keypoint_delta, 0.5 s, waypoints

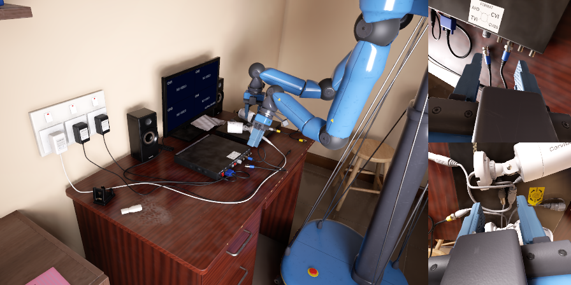R 206 602 1396, 1 100 4, -95 -1 31, 48. L 185 626 1161, -36 88 -32, 42 45 78, 48. Base. Camera 708, 2 48 88, 100 -3 0

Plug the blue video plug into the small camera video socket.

R494501495505498513503499508 L419490397590493597623562571 B500500500
